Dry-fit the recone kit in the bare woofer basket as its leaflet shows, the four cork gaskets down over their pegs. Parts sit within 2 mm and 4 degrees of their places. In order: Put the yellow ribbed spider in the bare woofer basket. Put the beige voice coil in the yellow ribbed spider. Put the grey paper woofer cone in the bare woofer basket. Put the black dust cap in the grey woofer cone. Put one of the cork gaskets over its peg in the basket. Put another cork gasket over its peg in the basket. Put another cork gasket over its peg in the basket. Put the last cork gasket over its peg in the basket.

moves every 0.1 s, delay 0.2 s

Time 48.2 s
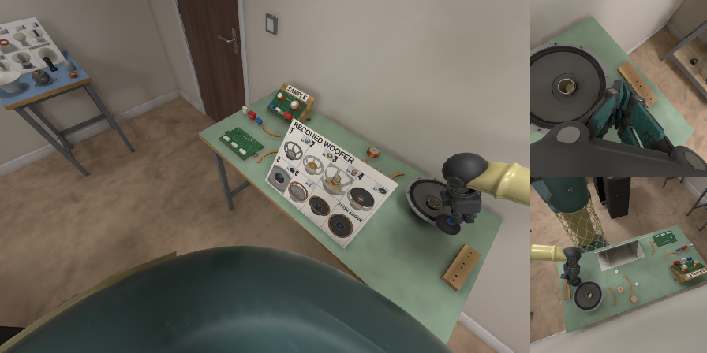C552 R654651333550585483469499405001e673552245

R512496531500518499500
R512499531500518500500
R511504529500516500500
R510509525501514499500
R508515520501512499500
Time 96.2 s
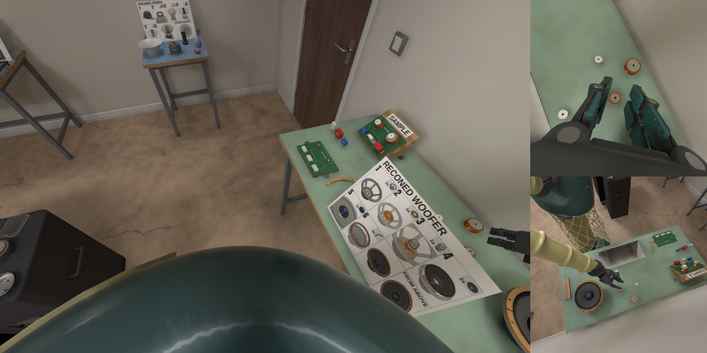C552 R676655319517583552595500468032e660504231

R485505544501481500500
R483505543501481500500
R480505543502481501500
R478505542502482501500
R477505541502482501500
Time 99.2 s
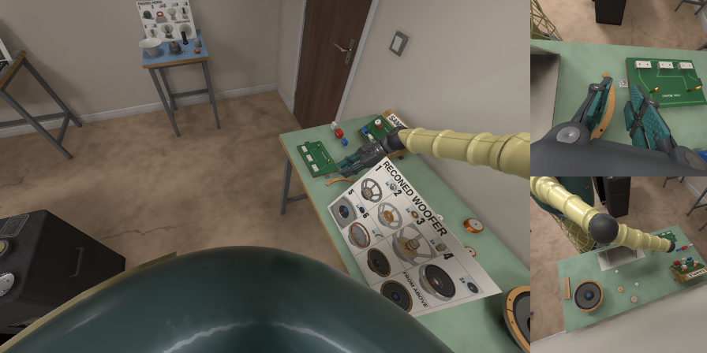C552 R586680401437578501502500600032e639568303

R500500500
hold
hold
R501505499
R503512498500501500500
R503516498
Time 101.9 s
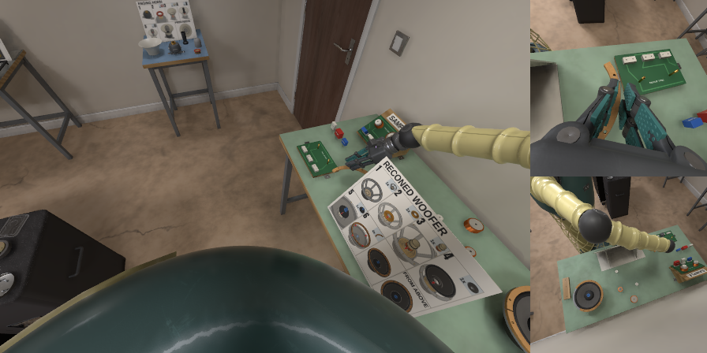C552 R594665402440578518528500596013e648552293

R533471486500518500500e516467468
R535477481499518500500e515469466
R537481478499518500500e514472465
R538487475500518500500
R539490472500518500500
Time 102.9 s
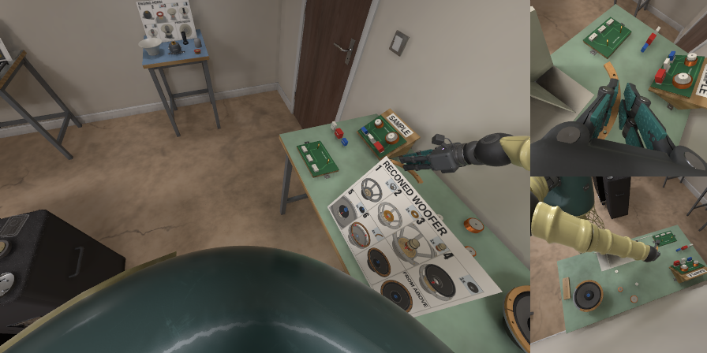C552 R633644378464577553583501555013e662521255

R535502460499518500500
R533503458499518500500
R531503457499518499500
R530503457499519499500
R528502457499519499500
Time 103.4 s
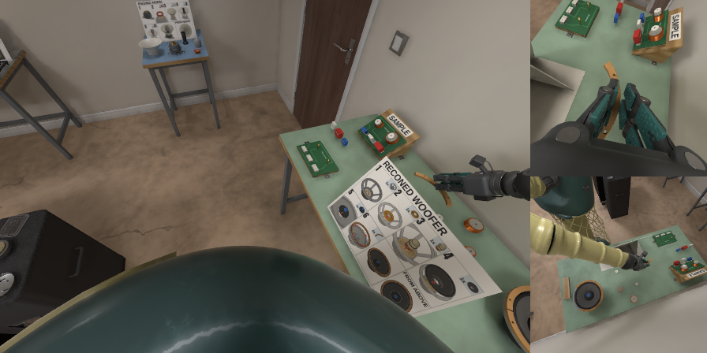C552 R652646355485577561597501523013e663513237

R526502456499519499500e496484477
R524501455499519500500e495484479
R523501455499518500500e494484480
R522501455500518499500e494485481
R520501455499519499500e494486481
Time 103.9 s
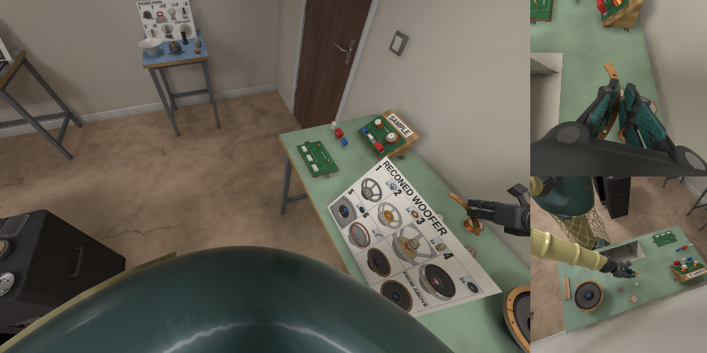C552 R667647331507578563599501488013e662505222

R518500454499519499500e494487482
R517500454499518499500e493488483
R517499454499518499500e493489482
R517500454499519500500e494490483
R516500454500519500500e494491484
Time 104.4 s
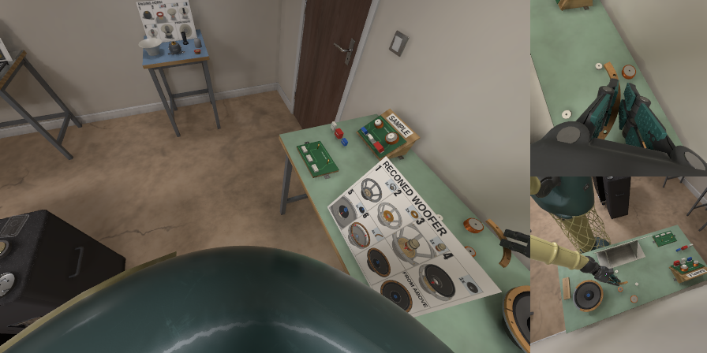C552 R678647305528577557589500455013e659500209

R515500454499519499500e494492484
R514501453499519499500e494493485
R513501454499519499500
R514501454499519499500
R514503453499519500500
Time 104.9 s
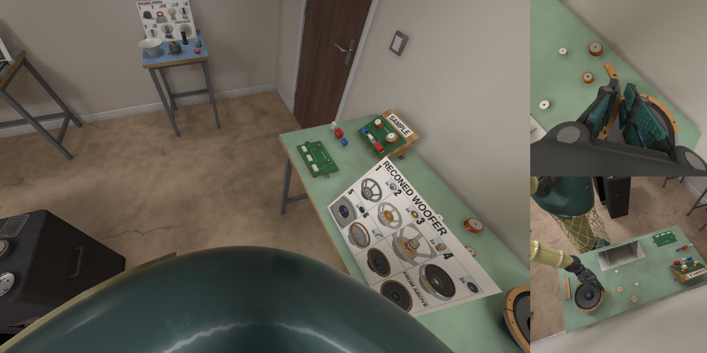C552 R686648279546578543568501427013e657496198

R513505453499519500500
R513506453499519499500e499501489
R512508456499518499500e501503491
R512512462499516500500e504507492
R511515468499513500500e506511494
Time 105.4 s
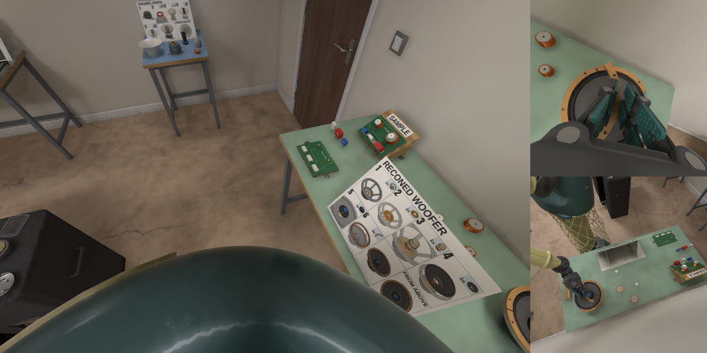C552 R693651253558578524538501407013e656497189

R509517479500509499500e509515497
R507516488500505499500e509516498
R504514495
R501510499500501500500
R499506501
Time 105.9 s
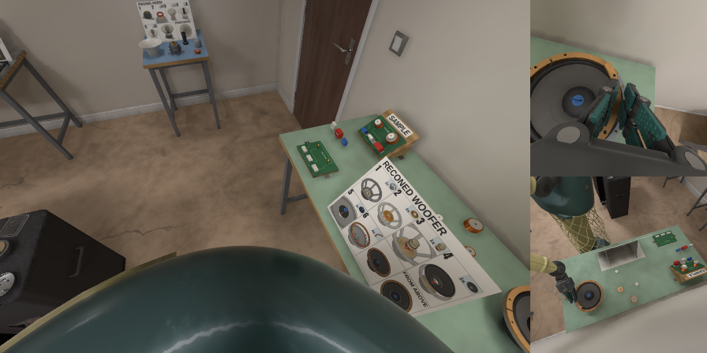C552 R698660240562578513521500402013e660505185

R499503501
hold
hold
hold
R500500496
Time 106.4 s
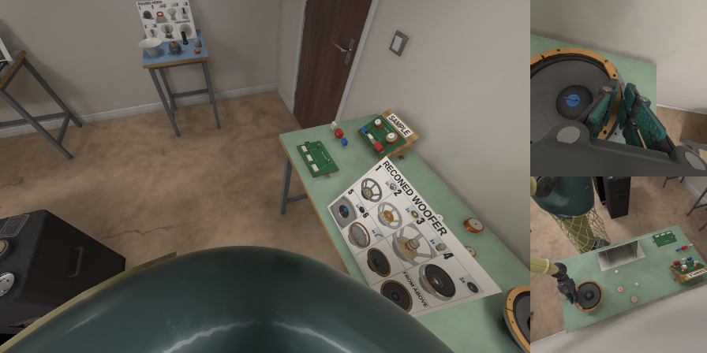C552 R698662240562578513520500402013e661507185

R500501491
R500501489500501500500
R500501490
R500502493
R500502496
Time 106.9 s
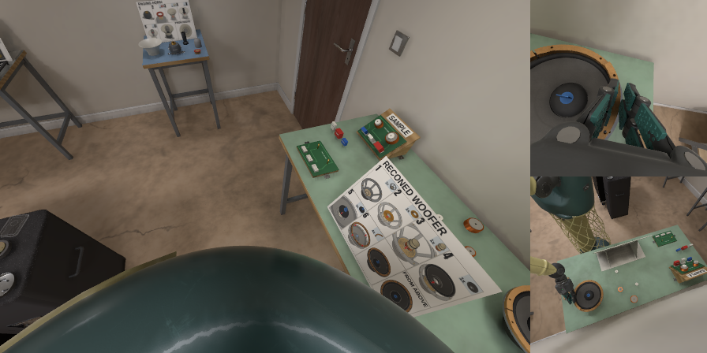C552 R698663236562578513519500402013e661507182

R499502498
hold
hold
hold
R499501501
R499503500
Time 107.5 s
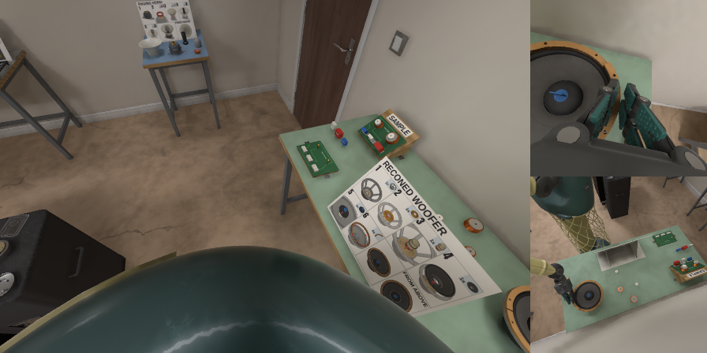C552 R698664235562578512519500402013e661508181

R500505500
R500506500
R499504500
R499501501
R499500501
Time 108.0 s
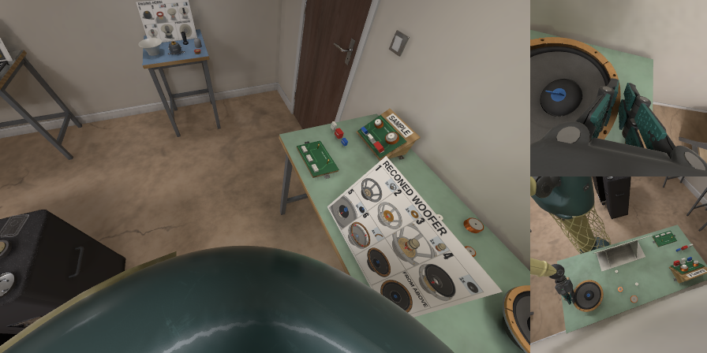C552 R698667235562578512519500402013e662511181

hold
hold
R499499500500500500510
R499498500500500500508
hold
hold
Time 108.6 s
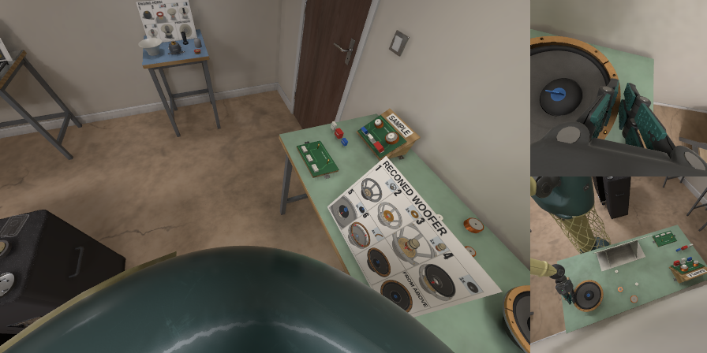C552 R698667235562578512519500402018e662511181

hold
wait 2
R499493500
R499485500500500500540
R499476502500500500540
R498470504500500500540e484469511
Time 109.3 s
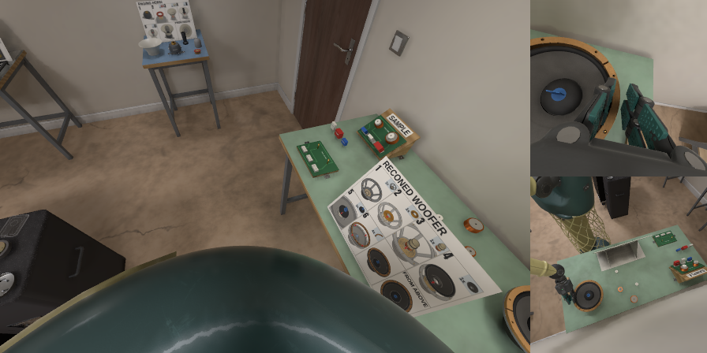C552 R698665235562578512519500402021e660507181

R495467509500500500540e482467516
R491469516500500500540
R488472525499500500536
R485475532
R483479536
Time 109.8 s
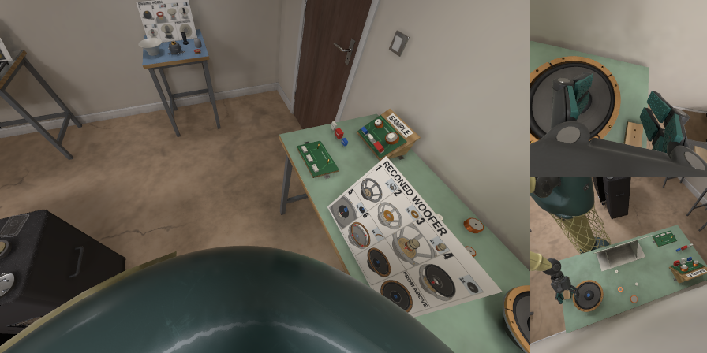C552 R696649240562578513520501402107e652491190

R482483537e491484533
R484486532e492487530
R487488527e493490524
R490491521e494493518
R492493516e494494514
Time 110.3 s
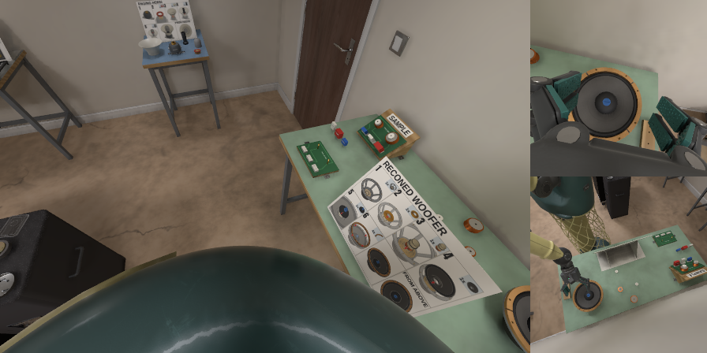C552 R687639258562578512519500402112e647483206

R494495512e496496509
R496496509e497497506
R497498505e498498504
R498498503e499499502
hold
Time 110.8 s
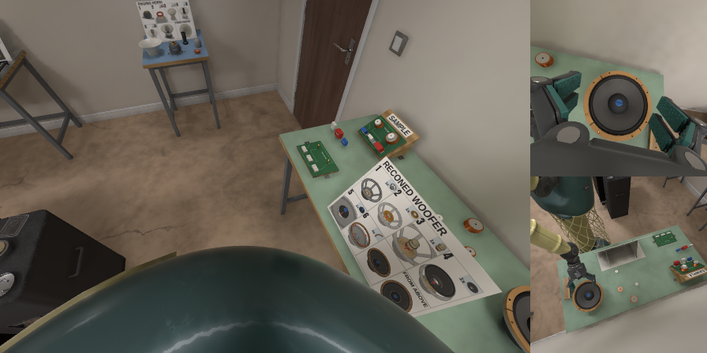C552 R684636265562578512519500402112e644480212

hold
hold
hold
hold
hold
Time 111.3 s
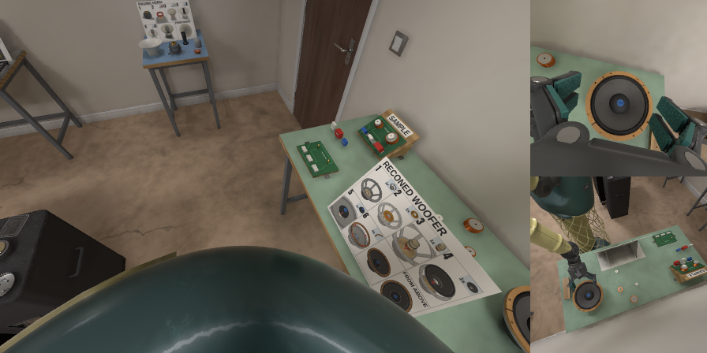C552 R684636266561578512519500402112e644480212

hold
hold
hold
hold
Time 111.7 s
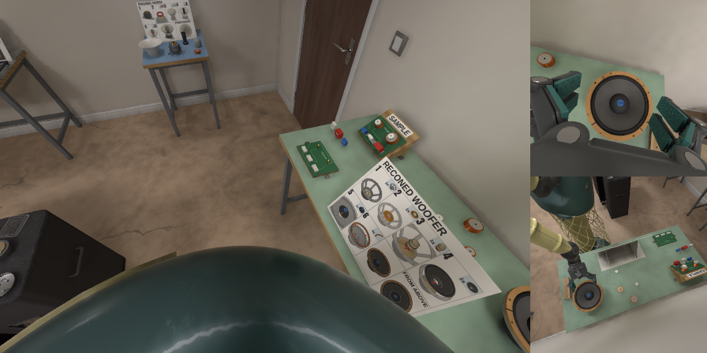C552 R684636266561578512519500402112e644480212

hold
hold
hold
hold
hold
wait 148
done
